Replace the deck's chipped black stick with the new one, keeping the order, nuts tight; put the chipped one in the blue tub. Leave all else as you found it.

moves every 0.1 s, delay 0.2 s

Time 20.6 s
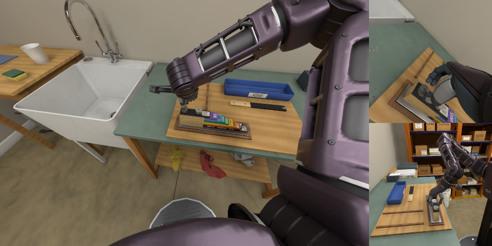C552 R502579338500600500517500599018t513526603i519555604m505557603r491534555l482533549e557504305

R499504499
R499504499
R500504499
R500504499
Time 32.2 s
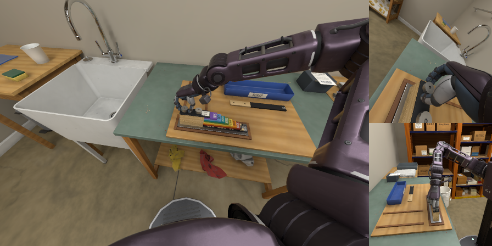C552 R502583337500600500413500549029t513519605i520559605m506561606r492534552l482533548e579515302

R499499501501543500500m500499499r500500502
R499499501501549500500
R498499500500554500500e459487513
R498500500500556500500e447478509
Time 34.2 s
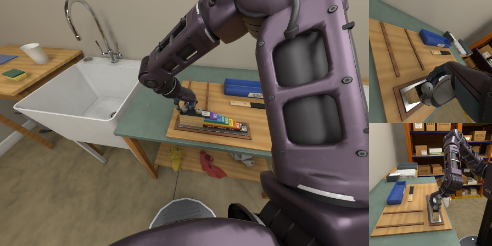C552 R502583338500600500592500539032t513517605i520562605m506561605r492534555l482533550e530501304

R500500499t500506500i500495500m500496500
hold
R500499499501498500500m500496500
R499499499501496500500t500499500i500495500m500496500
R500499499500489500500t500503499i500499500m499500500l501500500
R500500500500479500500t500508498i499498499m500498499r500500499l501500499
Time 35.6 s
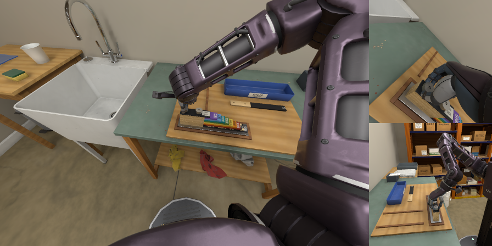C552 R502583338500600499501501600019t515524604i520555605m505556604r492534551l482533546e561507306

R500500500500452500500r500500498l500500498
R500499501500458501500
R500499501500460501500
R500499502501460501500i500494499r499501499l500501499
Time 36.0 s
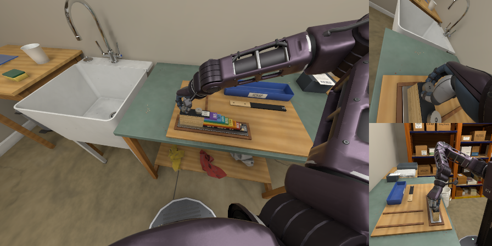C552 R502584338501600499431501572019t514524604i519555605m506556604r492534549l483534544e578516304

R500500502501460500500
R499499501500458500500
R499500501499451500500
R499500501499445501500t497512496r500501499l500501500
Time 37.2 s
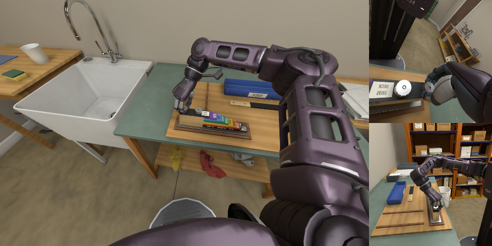C552 R502583338500600500431500428019t513524604i520554605m506556604r491536547l482535543e567535316

R498499499500512500500t500499500i500502500m500502500
R499499499500522500500t500497500i500503500m500503500e517495492
R499499499500536500500i500503500m500503500
R500499499500549500500m500501500e531484480
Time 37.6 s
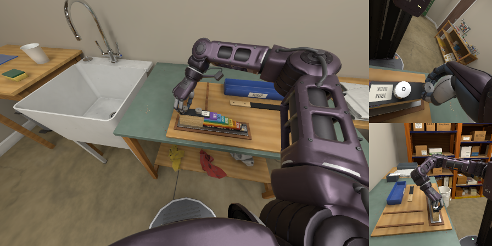C552 R502583338500600500422500437023t513522604i521556605m506557604r491536547l482535543e571534314

R500499498500553500500t500499500i500502500r500500501l500499501
R499499498500552500500r500498503l500500502e515468480
R498499499500546501500l500500503
R498498499500538501500r500498502e492459486
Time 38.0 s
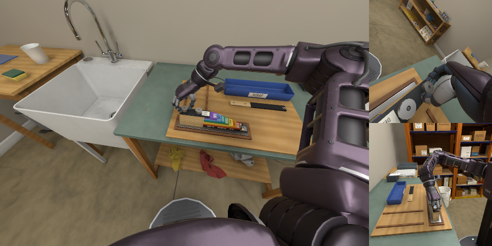C552 R502583338501600500400501501026t513520604i520559605m506559604r491535548l482535543e580524306

R499499498499533500500t499499500i500501500m500501500r500500502l501498503e485462489
R499499498499533500500r500500502l500499502e489478494
R499500499500535500500r500501504e496498501
R499500500500537500500m499500500l500500501e499513508
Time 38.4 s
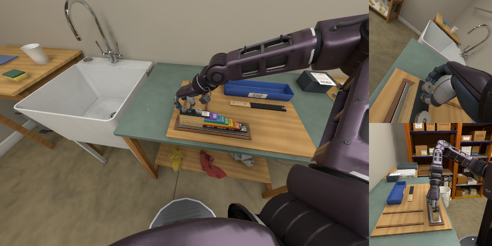C552 R502583338501600500413501549027t513520604i520559605m506559604r492533551l482535546e578512302

R499499501500541501500r500500502l500500501e494514512
R499499501501549500500r500500501
R498499500501554500500e457486513
R497500499500557500500r500500501l500500501e444475508
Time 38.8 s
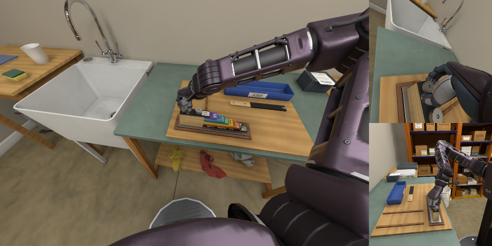C552 R502583337500600499451501587029t513519604i520560605m505560605r492534554l482534548e575514304

R498500499500557500500e433466497
R500500499500557499500e431468491
R500499500500557499500l501499501e439482492
R500499500500558499500e445492493
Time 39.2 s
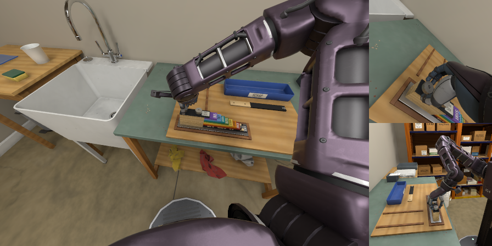C552 R502583338499600500539500592029t513519604i520560605m505560605r492534555l481534549e546502306

R499500499500549500500e455496493
R498500499500526500500
R499499499500508500500
hold
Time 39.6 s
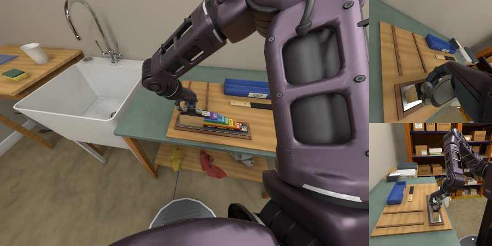C552 R502583338500600500589500546029t513519604i520560605m505560605r492534555l482533550e531500304

hold
hold
R499500500t500498500i499502500m500501500
hold
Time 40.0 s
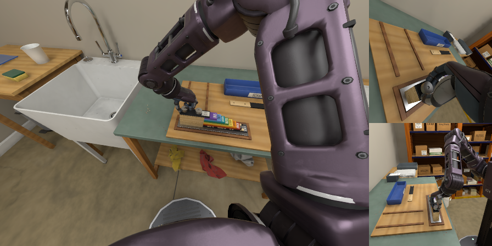C552 R502583338500600500592500539029t513519604i520560605m505560605r492534555l482533550e529500304

R500500500
hold
R499499500
hold
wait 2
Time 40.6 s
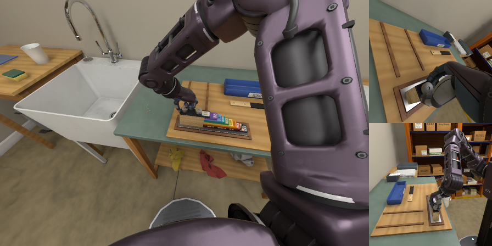C552 R502583338500600500592500539032t512517604i519562605m505561605r492534555l482533550e529500304

Rt500505500i500496500m500496500
hold
R500500500500498500500i500496500
R500500500500496500500t500501500i500496500m500496500
R500500499500489500500t500499500i500496500
R500500499500479500500t500501500i500501500m500501500
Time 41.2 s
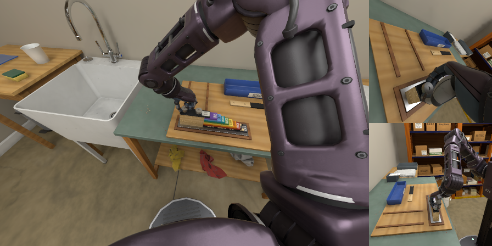C552 R502584338500600500591500541025t512521604i519558605m505557605r492534555l482533550e529500304

R500500499500464500500t501507499i500499500m500500499r500500499
R500499499500451500500t501511498i500498499m500498499r500500497l500500498e538496499
R500499498500444500500t501512497i500496499m500496499e553505503
R500500499500443501500t499512497i500496499m500496499l501500498e568523510
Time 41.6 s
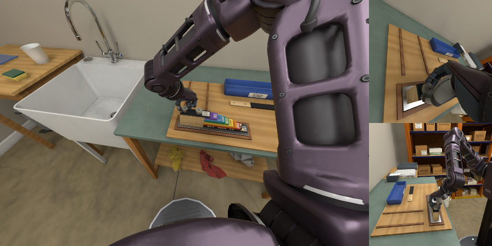C552 R502584338500600499574500567024t513520604i520556605m505556604r492534555l482533550e534498303

R500500499500443501500t498513497i499496499m500496499r500500498l501500498e577541512
R501500500501444501500t498511497r500500498e572542504
R501499500501444500500t498513496i499494498m500493498r500500498l500500498e560538496
R500500500500445500500r500500498l500500498
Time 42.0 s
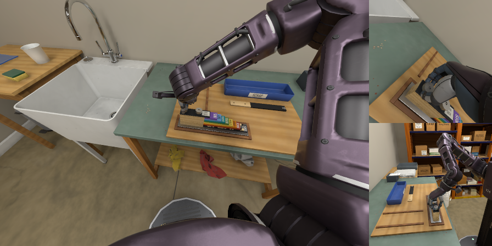C552 R501584338500600499491501600019t515524604i520555605m505556604r492534552l483533547e567511306

R500500501500450500500r500500498
R500500501500457501500r500500498l500500498
R500500501500460501500e512521501
R500500501500459501500
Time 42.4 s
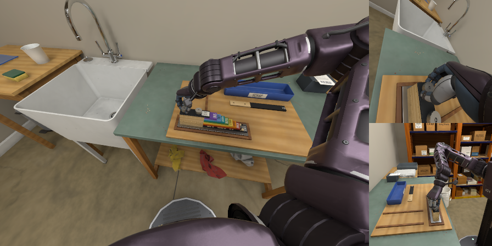C552 R502584338501600500425501566019t516524604i520555604m505555604r492533550l482533545e580519304

R500500502500458500500
R499500501500455500500t497513496i499494499r500501499l500501499
R499500501500449501500
R499500501499445501500e472521521
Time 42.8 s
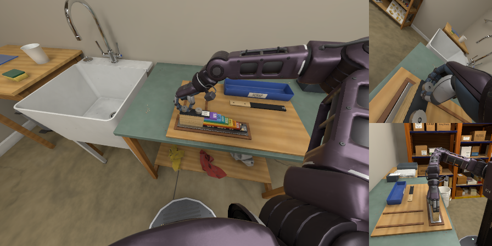C552 R502583338501600500402501520019t516524604i520555604m505555604r492533549l482533544e582528306

R499500500499442500500e461510522
R498500500499453500500t496512496r499501499l500501500e463501517
R498499500499475500500
hold
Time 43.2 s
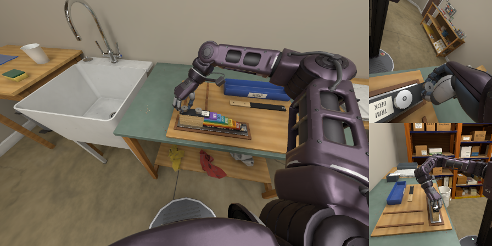C552 R502583338500600501417501445019t516524604i520555605m505555605r492534548l482534543e572536314

hold
R498500499500501500500t497510497i500495499m500494498r500501500
R498500499500504500500t499504499i500498499m500498499
R499499498500512500500t500499500i500501500m500501500r500499500
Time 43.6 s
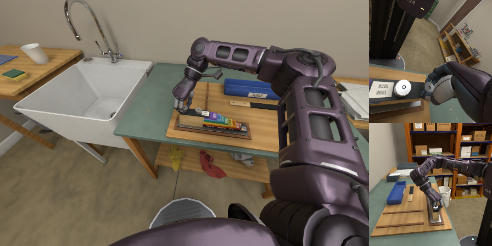C552 R502583338500600500431500428019t515524604i520555605m505555605r491535547l481535543e566536316

R499499498500522500500t500497500i499504500m500503500r500499500e517494492
R499499498500537500500m500503500
R500499498500549500500i500503500e531484480
R500499498500553500500
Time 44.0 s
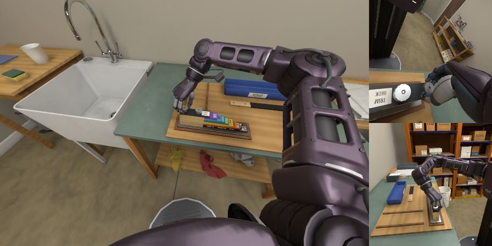C552 R502583338500600500419500441023t515521604i520556605m505557605r491535547l482535543e571535314

R499499498500553500500t500499500r500500503l500499502
R498498499500547501500t499499500i500501500l501498502e505464483
R498498499500539502500
R499499499500535501500r500500501l500500501e489467490
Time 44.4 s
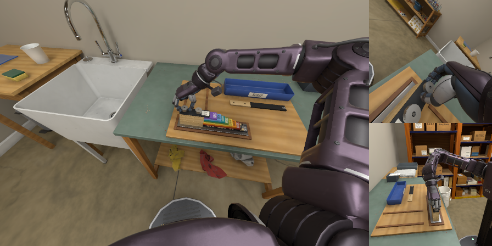C552 R502583338502600501401501511026t515520604i520559605m505559605r491535548l481535543e581525306

R499500498499536500500e492484496
R499500499499539500500e497504504
R499500500500541500500m500499500
R499499501501546500500
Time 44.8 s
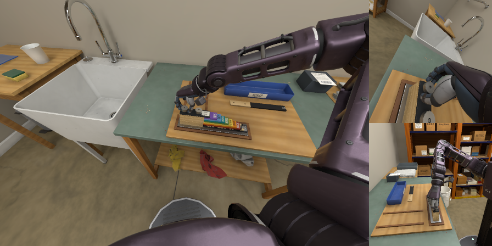C552 R502583337501600500421501561028t514520604i520560605m505560605r491535550l482534545e578513302

R498499500501552500500
R498499499500556500500e454484512
R499500499500557500500e440472504
R499500499500557500500e430463493
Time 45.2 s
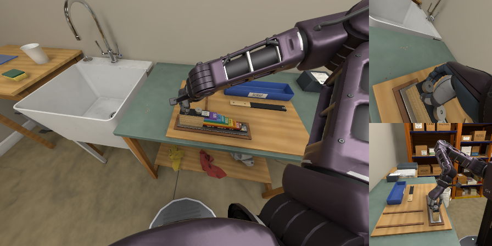C552 R502583337500600500486500599028t514520604i520560605m505560605r491535550l481534545e564511307

R499499500501558500500r500500501l501500501e430469488
R499499500500558500500e442486492
R500500499500556500500t499499500r500499502l500500501e450497495
R499500499500540499500m500501500r500499503l500500501e464499495
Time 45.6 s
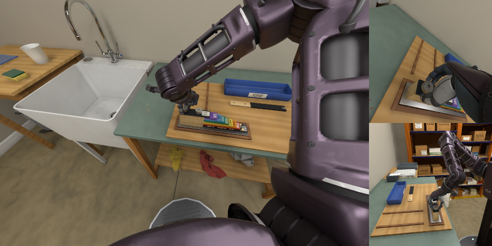C552 R502583338500600500564500577028t514520604i520560605m505559605r491535551l482534546e538500305

R498499499500518499500l500500501
Rl500500501
Rr500500502l500500501
Rl500500501
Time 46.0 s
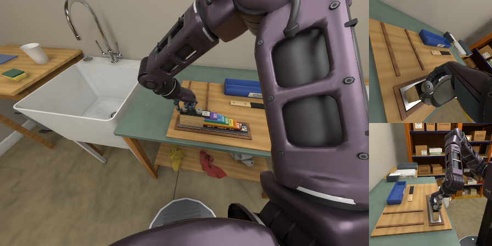C552 R502583337500600500592500539029t513519604i520560605m505560605r492534553l482534547e529500303

Rl500500501
R499500500t499498500i500502500m500501500l501499502
R500500501
hold
